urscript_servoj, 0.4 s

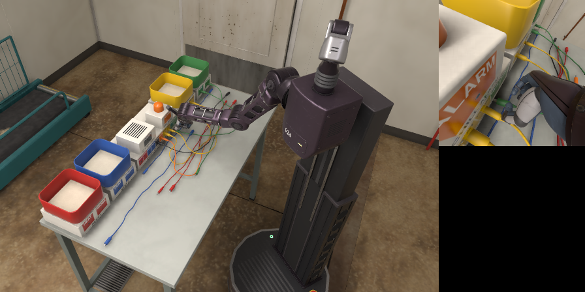R joints 6 28 45 58 -12 -66 109, 270 -625 26, 40 -17 -90, -78 -58 -24, 10, tips 14 23 90, 14 55 92, 5 37 62, -8 34 54, -18 33 49. Torso joints 839. Base. Camera 791 651 1262, -36 -61 -70, -88 48 4
servoj([0.1018, 0.4812, 0.7850, 1.0079, -0.2130, -1.1585, 1.9016])
rq_move(223)
set_thumb([0.014, 0.023, 0.090])
set_index([0.014, 0.055, 0.092])
set_middle([0.005, 0.037, 0.062])
set_ring([-0.008, 0.034, 0.054])
set_little([-0.018, 0.033, 0.049])
set_torso([0.839])
set_base([0.000, 0.000, 0.0000])

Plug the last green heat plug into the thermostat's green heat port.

servoj([-0.0289, 0.4141, 0.7308, 1.1442, -0.2782, -1.0425, 1.8710])
rq_move(215)
set_thumb([0.014, 0.021, 0.090])
set_index([0.014, 0.057, 0.091])
set_middle([0.005, 0.036, 0.062])
set_ring([-0.008, 0.034, 0.055])
set_little([-0.017, 0.033, 0.050])
